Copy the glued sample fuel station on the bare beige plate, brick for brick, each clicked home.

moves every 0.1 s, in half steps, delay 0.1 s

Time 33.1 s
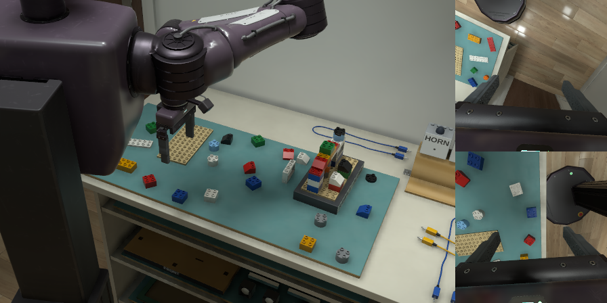C537 R472699516500600500457500410110e540605505 L350634566500600500401500512110e324556494

B501500500 E491502
E468508
E440515
E422520
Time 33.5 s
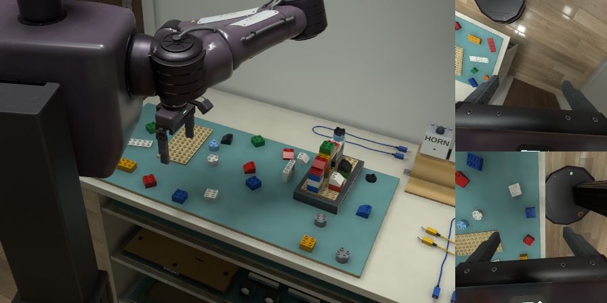C537 R472699516500600500457500410110e540605506 L350634566500600500401500512110e324556495

E426519
E450513
hold
hold
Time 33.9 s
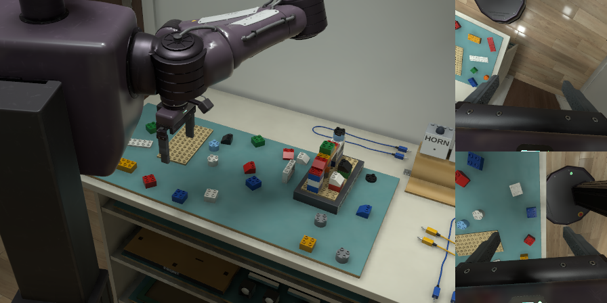C537 R472699516500600500457500410110e540605506 L350634566500600500401500512110e324556495

hold
hold
hold
hold
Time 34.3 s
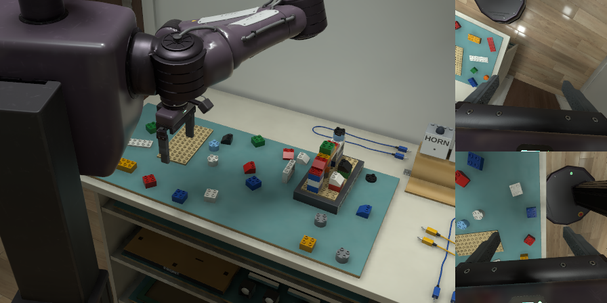C537 R472699516500600500457500410110e540605506 L350634566500600500401500512110e324556495

R501516496500500500460
R500538497500500500460
R500556497500500500460
R498570499
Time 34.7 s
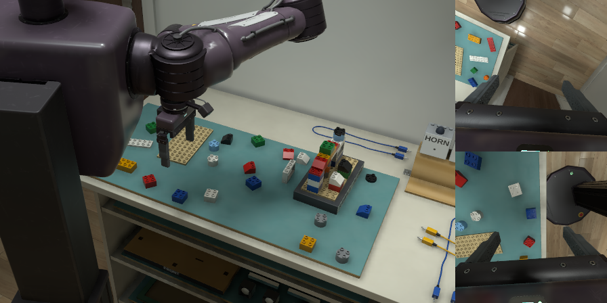C537 R472705516500600500457500410110e539610507 L350634566500600500401500512110e324556495

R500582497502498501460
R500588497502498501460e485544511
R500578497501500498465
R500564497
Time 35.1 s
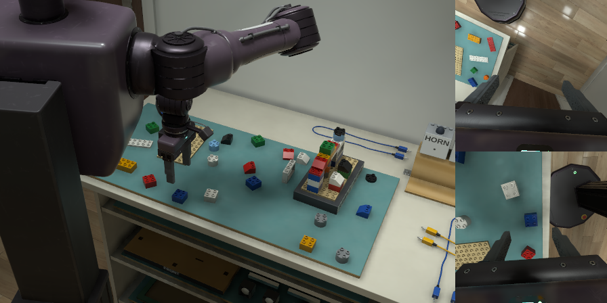C537 R472723516500600500458500409057e536619510 L350634566500600500401500512110e324556495

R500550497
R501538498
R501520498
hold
